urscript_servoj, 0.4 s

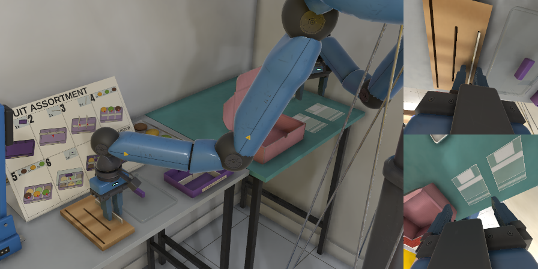R joints 3 21 92 0 -112 -3, 578 -239 127, 0 0 -100, 0 -100 0, 94. L joints 57 16 81 1 -97 -38, 350 600 29, 0 0 -100, 33 -95 0, 24. Torso joints 728. Base. Camera -625 843 849, 77 -40 -50, -45 -89 3
servoj([0.0497, 0.3750, 1.6064, 0.0009, -1.9601, -0.0494]) # right
rq_move(0) # right
servoj([1.0014, 0.2848, 1.4115, 0.0202, -1.6877, -0.6666]) # left
rq_move(190) # left
set_torso([0.728])
set_base([0.000, 0.000, 0.0000])

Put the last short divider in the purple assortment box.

rq_move(255) # left
set_base([0.000, 0.000, -0.0001])
